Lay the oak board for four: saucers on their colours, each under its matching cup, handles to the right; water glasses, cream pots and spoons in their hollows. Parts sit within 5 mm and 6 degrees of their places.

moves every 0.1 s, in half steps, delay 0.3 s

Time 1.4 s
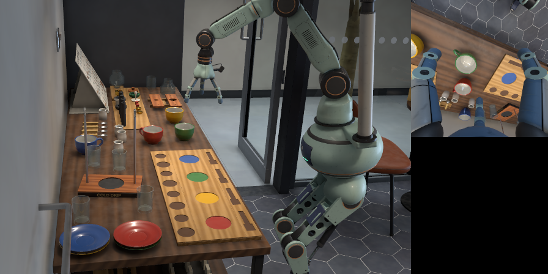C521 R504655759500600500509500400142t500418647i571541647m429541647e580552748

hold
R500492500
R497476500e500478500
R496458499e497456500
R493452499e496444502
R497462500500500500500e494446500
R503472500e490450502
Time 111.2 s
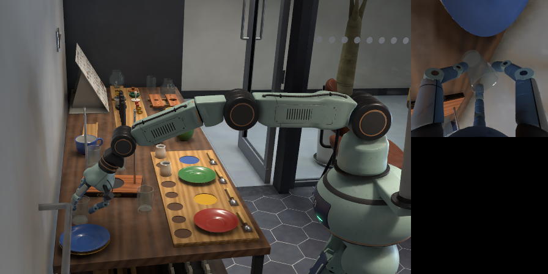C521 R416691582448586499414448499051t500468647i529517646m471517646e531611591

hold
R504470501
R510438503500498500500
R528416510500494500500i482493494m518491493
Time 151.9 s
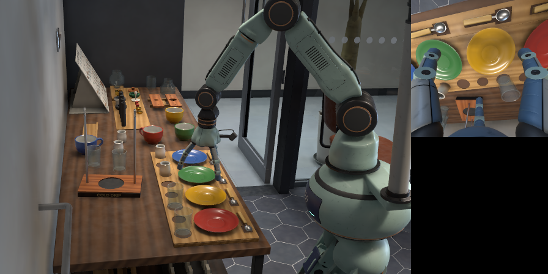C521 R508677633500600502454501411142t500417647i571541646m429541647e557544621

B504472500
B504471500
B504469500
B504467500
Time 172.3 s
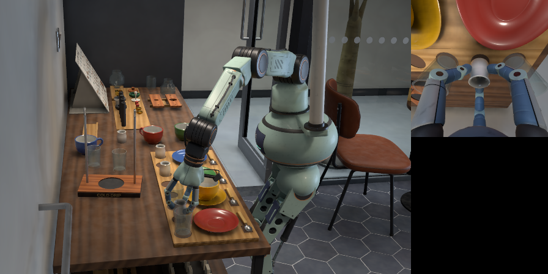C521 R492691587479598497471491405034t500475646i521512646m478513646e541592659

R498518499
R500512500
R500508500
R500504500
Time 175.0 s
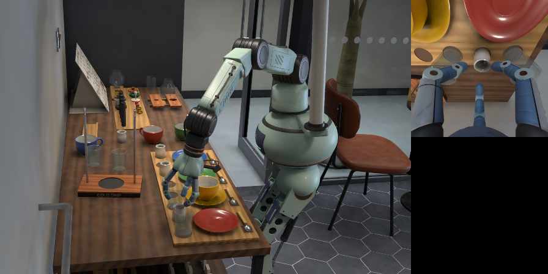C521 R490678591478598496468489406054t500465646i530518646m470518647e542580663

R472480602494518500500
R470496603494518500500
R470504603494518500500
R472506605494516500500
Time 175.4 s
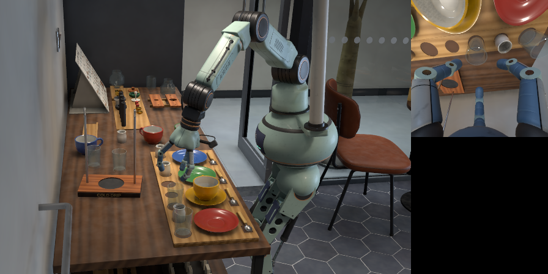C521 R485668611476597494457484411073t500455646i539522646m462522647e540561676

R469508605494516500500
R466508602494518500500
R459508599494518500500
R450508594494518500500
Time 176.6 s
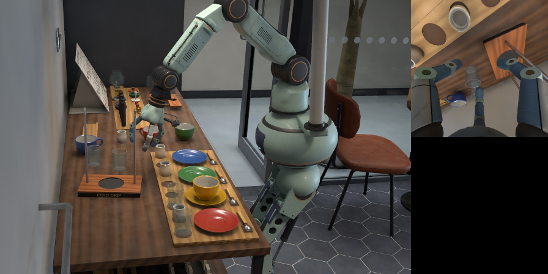C521 R447673668472596489427472438074t500455646i539522646m461522646e522556706

R396508530493518502500
R398508531493518502500
R400510531493516502500
R413508526493514502500
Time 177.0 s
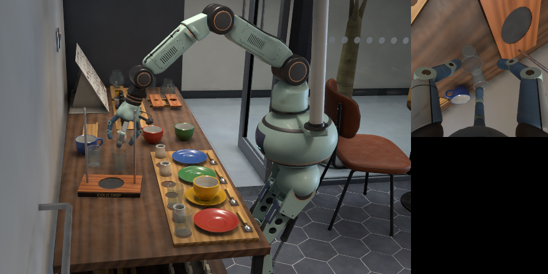C521 R424675675471595487420469450074t500455646i539522646m461522646e511569710

R429506522494512500500
R461502512
hold
hold
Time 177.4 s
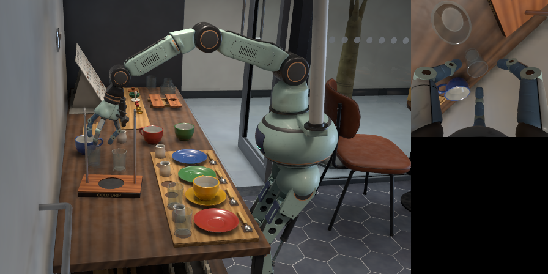C521 R405677681470594486414467460074t500455646i539522646m461522646e502587713

hold
hold
hold
R498498499
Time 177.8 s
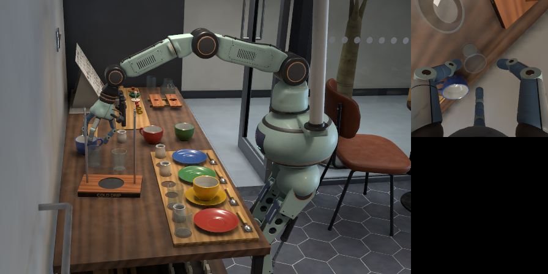C521 R404677682469594486414466461074t500455646i539522646m461522646e502589713

R497498500
hold
hold
hold
R500524497
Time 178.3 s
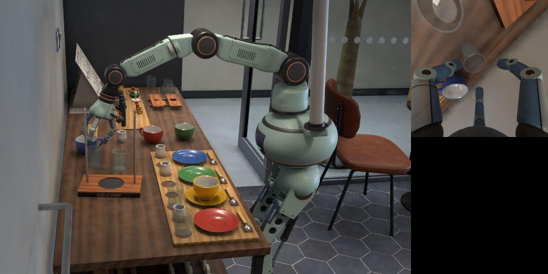C521 R404677682469594486415466461074t500455646i539522646m461522646e502589713

R500548497499500502500
R500558500
R500552500t500506500i495497500m505497500
R500538500t500512500i490494500m510494500
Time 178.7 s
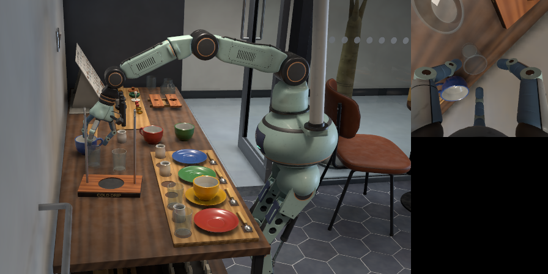C521 R404682681469594486415466461074t500455646i539522646m461522646e501592713

R500520500t500512500i490494500m510494500
R500508500t500511500i490494500m510494500
Rt500499500i499500500m501500500
Rt500503499i494497498m506496498
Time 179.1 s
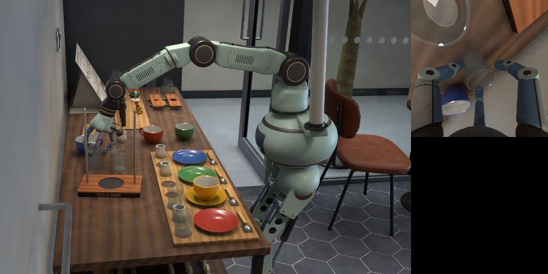C521 R404691681469594485415466461055t500465646i531518646m469518647e500597713

Rt500508497i488493495m513493495
Rt500512496i485491494m516491494
hold
R500496500i486493495
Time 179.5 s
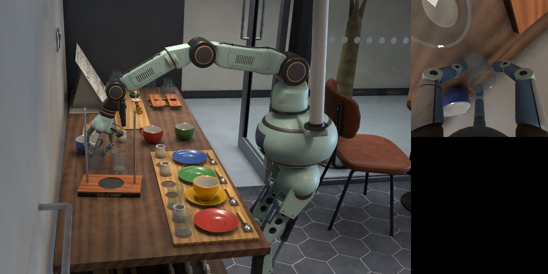C521 R403691681469594485415465461050t500467646i529516646m471516646e500597713

R502470501500502500500m514493495
R506438500
R521414500500506500500
R540406502501512498500
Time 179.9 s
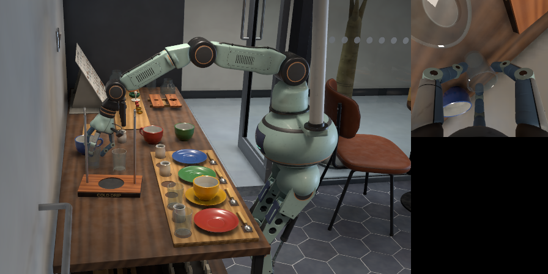C521 R404688682469594485415465461049t500468646i529516646m472516646e500595713

R566418503501518498500
R587440503500520497500
R602468503500522497500
R610492504501522498500
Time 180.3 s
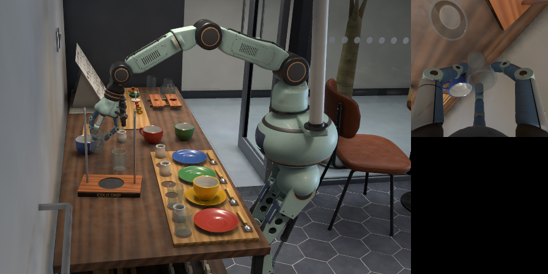C521 R412670682467594488412465469048t500468646i528516646m472516646e508574713

R612506503503524497500
R611514505501524496500
R610520506500524497500
R608526505500522497500
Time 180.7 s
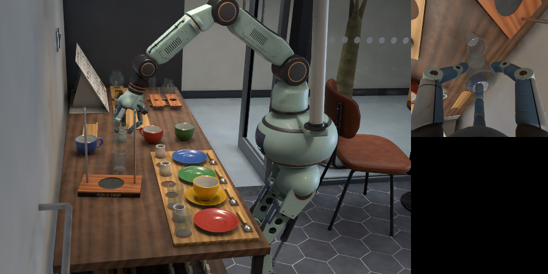C521 R436666683467594494407466484048t500468646i528516646m472516646e520555712

R602538503501522496500
R594550503501522496500
R566558503501516498500
R537558503501510498500
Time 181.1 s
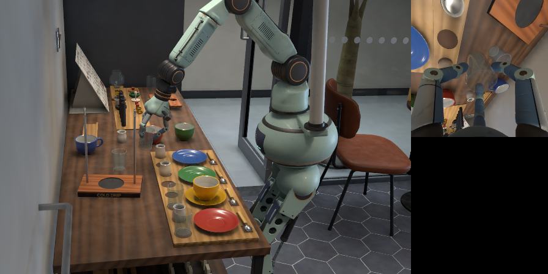C521 R459672684468595500405468500048t500468646i528516646m472516646e529547710

R516538500500506497500
hold
hold
hold
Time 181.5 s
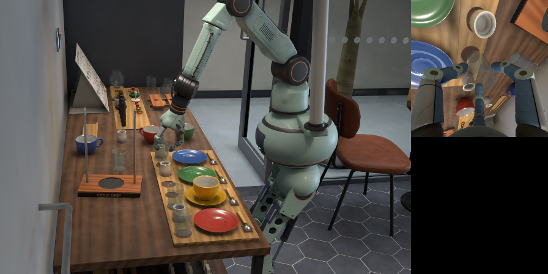C521 R469684684469595503405469508048t500468646i528516646m472516646e527550706

R498498506502502488500
R496498507500500479500
R499500502499500483500
Rm514495495
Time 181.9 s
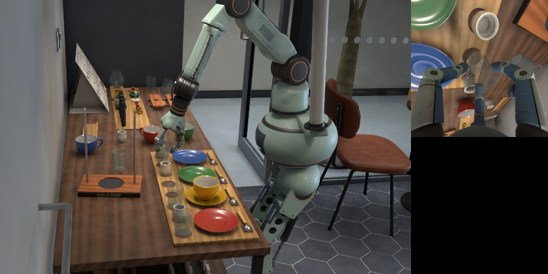C521 R469684685472596504404472509048t500468646i528516646m472516646e527550707

hold
hold
R498508499499500502500
R498516499
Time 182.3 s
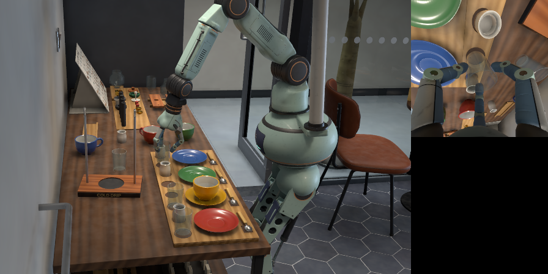C521 R470684685480598504403480509048t500469646i528516646m473516646e525551707

R498516499
R498512499
R500510500
hold
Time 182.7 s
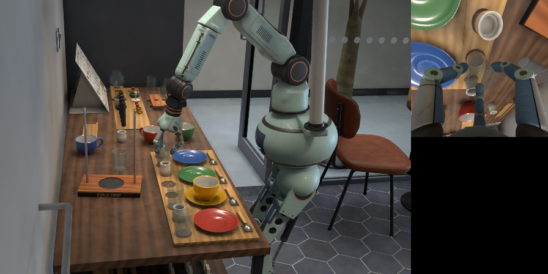C521 R469686685479598503403479509048t500469645i528516646m473516646e524553707

hold
R500500500
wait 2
Rt500507498i489494497m510496497
Rt500502499i496498499m504498499
Rt500499500i501501500m499501500
Rt500497500i503502500m497502500
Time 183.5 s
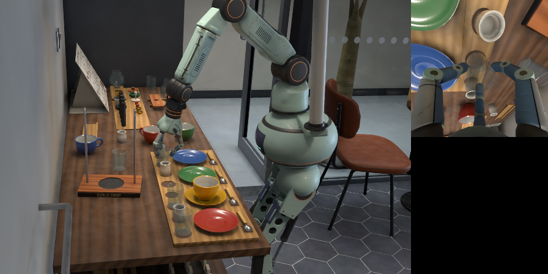C521 R469688685479598503403479509049t500468645i529517646m472516646e523554707

Rt500495500i504502500m496503500
Rt500491500i507504500m492505500
Rt500492501
hold
R500496500i502501501m498501501
R497474503
